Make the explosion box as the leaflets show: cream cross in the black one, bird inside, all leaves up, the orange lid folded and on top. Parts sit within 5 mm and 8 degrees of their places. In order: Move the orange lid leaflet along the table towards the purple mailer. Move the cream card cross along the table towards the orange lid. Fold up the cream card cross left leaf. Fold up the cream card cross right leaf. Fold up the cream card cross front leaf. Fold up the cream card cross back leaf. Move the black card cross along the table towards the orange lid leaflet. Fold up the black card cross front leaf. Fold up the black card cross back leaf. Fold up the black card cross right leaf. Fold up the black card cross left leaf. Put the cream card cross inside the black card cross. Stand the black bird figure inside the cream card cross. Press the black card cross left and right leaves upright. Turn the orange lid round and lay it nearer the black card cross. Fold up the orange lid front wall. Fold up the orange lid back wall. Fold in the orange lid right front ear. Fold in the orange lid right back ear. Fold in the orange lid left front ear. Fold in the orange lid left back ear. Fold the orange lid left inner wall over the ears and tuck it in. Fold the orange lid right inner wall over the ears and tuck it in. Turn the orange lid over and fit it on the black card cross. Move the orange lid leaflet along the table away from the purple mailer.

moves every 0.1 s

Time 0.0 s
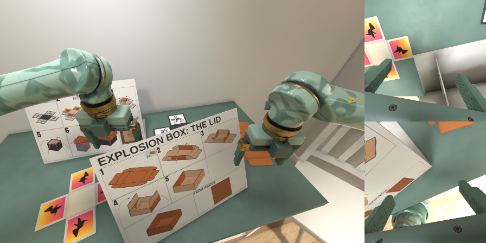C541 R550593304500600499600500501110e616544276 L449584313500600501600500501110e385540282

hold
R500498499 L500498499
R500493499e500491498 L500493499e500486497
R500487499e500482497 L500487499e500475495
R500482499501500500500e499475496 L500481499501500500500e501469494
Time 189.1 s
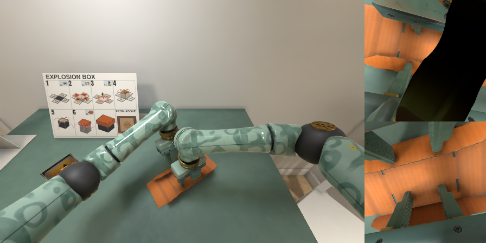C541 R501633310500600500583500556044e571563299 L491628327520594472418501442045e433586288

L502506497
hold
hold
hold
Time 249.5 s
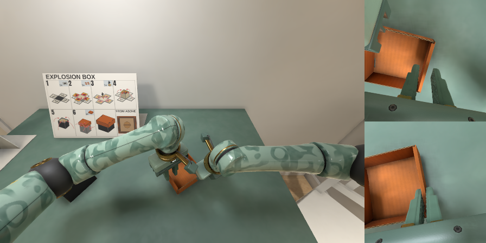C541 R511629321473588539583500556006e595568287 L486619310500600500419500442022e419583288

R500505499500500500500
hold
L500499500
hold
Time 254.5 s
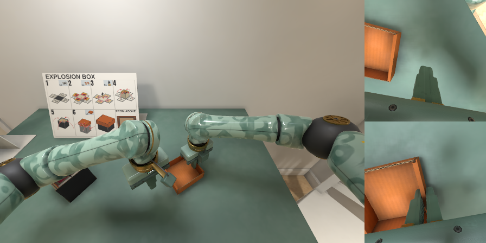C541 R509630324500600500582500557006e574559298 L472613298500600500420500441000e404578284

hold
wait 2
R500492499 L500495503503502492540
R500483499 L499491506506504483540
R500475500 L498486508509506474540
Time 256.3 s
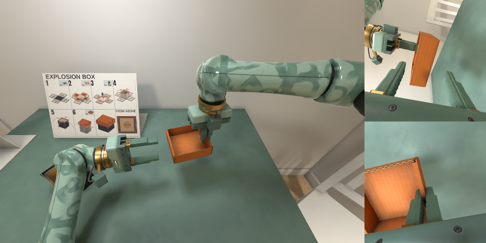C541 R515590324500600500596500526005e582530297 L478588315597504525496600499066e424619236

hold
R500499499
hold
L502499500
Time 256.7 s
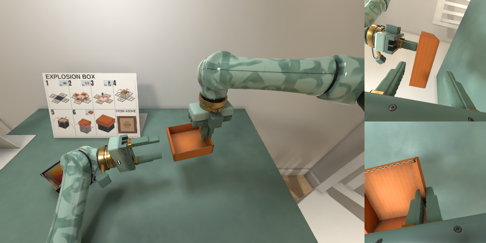C541 R515589324500600500597500525005e582530297 L479588316597500525500600500066e426619236

L512498504e513501505
L521497509501499500500
L523497509
L518498505
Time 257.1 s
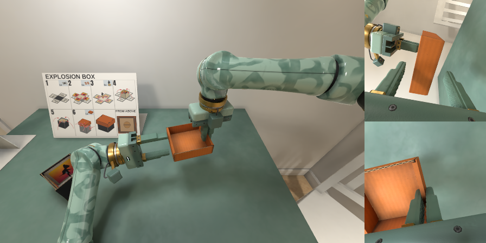C541 R515589324500600500597500526005e582529297 L486587318597500526500600501066e433619239

L510499502
L503500500
hold
hold
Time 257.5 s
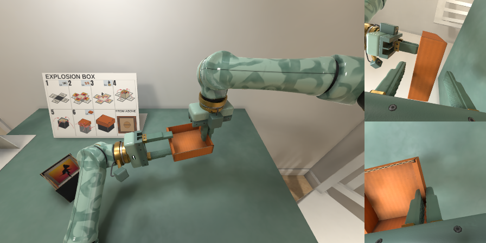C541 R515589324500600500597500526005e582530297 L488587319597500526500600501066e435619239

L500499500500500500464
hold
hold
L500500499
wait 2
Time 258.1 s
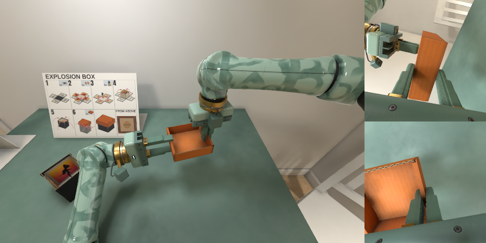C541 R515589324500600500597500526005e582530297 L488587319597500526499600501038e435619239

R500499500500501500518
hold
hold
R500500499
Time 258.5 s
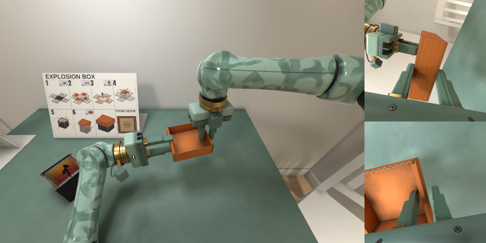C541 R515589324500600500597500525023e582529297 L488587319597500526500600501037e435619239

R500489499
R500470499
R500455500
R499451499
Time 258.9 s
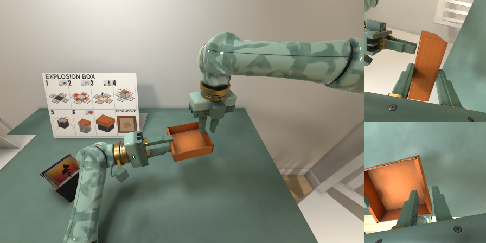C541 R515581324500600500597500525023e582523295 L488587319597500526500600501037e435619239

R510464495500496500500 L500499500494500498500
R531486490500488500500 L500500500484500496500
R547503485499483500500 L501500499472500493500
R552509483499482499500 L501499499462500490500e490499500
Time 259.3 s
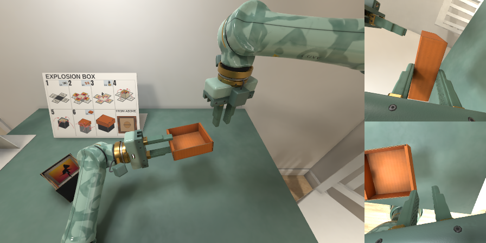C541 R526570320499600500592501538023e592520290 L488587319597500526506597478037e432619239

R550509483500482499500 L499499499457500489500
R550509483500481499500 L499500499456500488500
R551509483499481499500 L500500500455500488500e487499501
R552509483499481499500 L500500500454500488500
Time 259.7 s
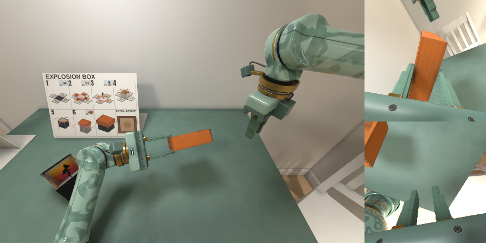C541 R547574314500600500579500562023e610527279 L488587319597500526520563425037e427618240

R551509483500482499500 L500499500455500488500
R551509483500482499500 L500499499456500488500e487497502
R551509482499482499500 L500499499456501488500
R551510482499481499500 L500499500455500489500e487497502
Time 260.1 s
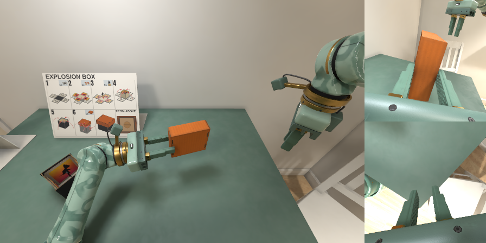C541 R568577307499600500560500580023e624534263 L488587319597500526526500403037e421617240

R547509484500483499500 L500500500454500489500
R540507487500486499500 L500500499454500488500
R526504491499491499500 L499500499455500488500
R512502496 L499500500456500488500e487496502
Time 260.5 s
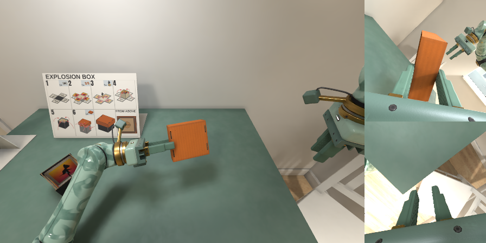C541 R584580302500600500543500590023e631538248 L488587319597501526520436426037e414615242

R503501499500499499500 L499500500455500488500
L500500499455500488500
R500500499500500500500 L499499499459500489500e488494503
L499499500466500491500
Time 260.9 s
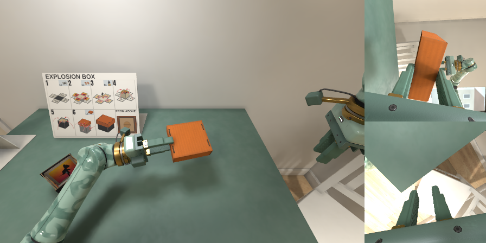C541 R585581301500600500542500591023e631538247 L488587319597500526508404473037e408613242

L500500500477500494500
L500500499489500497500
hold
hold
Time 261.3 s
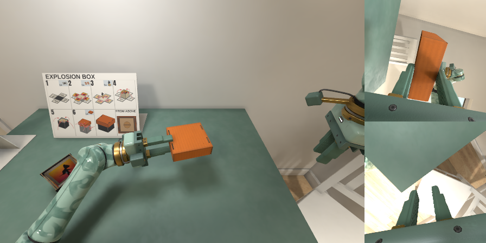C541 R585581301500600500542500591023e631539247 L488587319597500526500400500037e406612243

hold
L488500500500498501500
L474500500499495503500
L460500500499492504500e476493481
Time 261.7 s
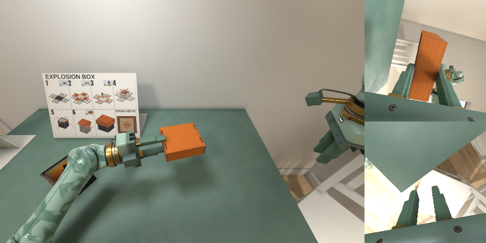C541 R585581301500600500542500591023e631539247 L481587319595503530503400501037e402611241

L453499500499490503500e474492476
L449499500498489503500e474490474
R500499500 L448500501498489503500
L448500501499489502500
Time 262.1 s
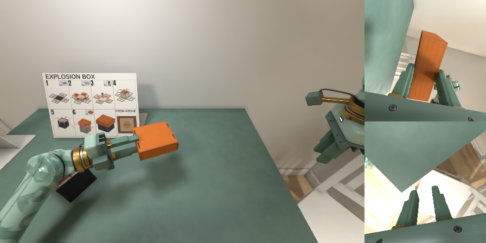C541 R585581301500600500542500591023e631539247 L460587319589508545507400504037e392607230

L449499500500489501500
L448499500500488501500e488491473
L448499501500488501500e493493474
L447499501501488500500e496495476
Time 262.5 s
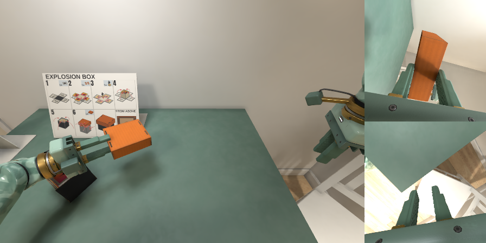C541 R585581301500600500542500591023e631539248 L438587319580509559507400506038e386603219

L447499500501488499500e498496478
L448499500501489499500e500498481
L449498501502489499500
L455499501502490498500
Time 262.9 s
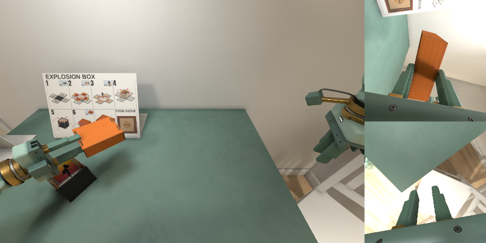C541 R585581301500600500542500591023e631538248 L417586319570507571505400504038e385601211

L465499500501492498500
L480500500501495499500
L493500500
hold
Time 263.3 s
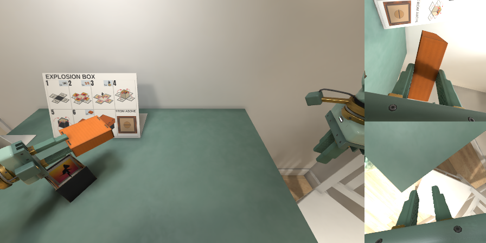C541 R585581301500600500542500591023e631539248 L409586319566505575504400503038e386601209

hold
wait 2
B499499505
B496499519
B492498537
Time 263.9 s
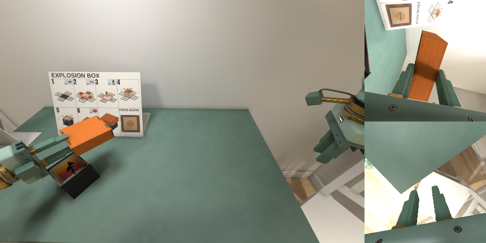C541 R585581301500600500542500591023e631538246 L409586319566505575504400504038e385601211

B490497549
B490497549
B491498541
B495499524
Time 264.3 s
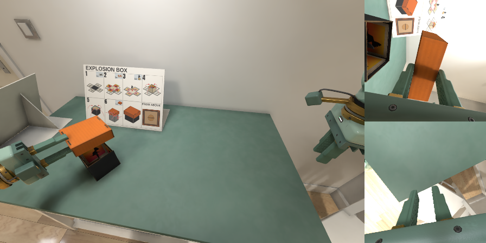C541 R585581301500600500542500591023e632538247 L409586319566505575504400504038e386601210

hold
hold
hold
hold
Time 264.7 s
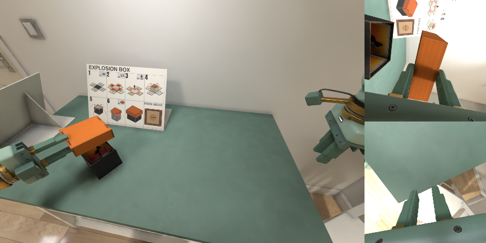C541 R585581301500600500542500591023e631538248 L409586319566505575504400504038e386601209

hold
hold
L498520503498503500500
L495537505496505500500
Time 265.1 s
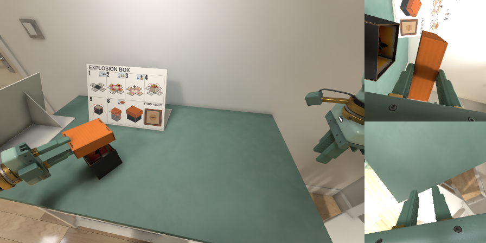C541 R585581301500600500542500591023e631538248 L409591320568506573504400505038e386602210

L496529504
L499511502
hold
L500499499
